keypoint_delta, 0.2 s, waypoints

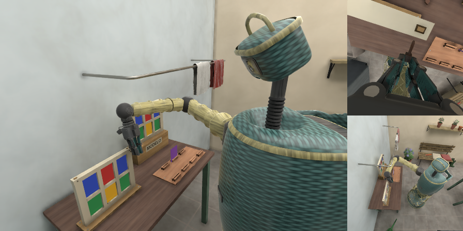R -217 517 876, 21 97 -13, 56 -1 83, 14. Base. Camera 801, -1 34 94, 100 3 0

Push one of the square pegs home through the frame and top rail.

R496498503509501512493501489
